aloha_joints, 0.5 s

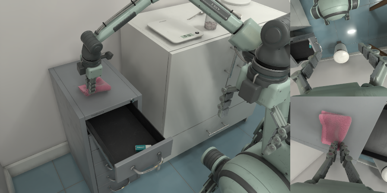R joints -40 134 5 80 116 -61 6, 552 -580 675, 0 -30 -95, 1 95 -30, 8. L joints 120 22 -85 104 121 -98 86, 407 -5 870, 0 0 -100, 0 100 0, 116. Torso joints 129. Camera 809 192 1283, -43 -64 -63, -84 54 2
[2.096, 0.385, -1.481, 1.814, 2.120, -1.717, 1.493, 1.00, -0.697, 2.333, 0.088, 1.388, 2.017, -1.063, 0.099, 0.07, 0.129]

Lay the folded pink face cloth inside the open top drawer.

[2.095, 0.385, -1.482, 1.815, 2.118, -1.715, 1.493, 1.00, -0.698, 2.335, 0.246, 1.669, 1.790, -1.138, 0.474, 0.00, 0.129]
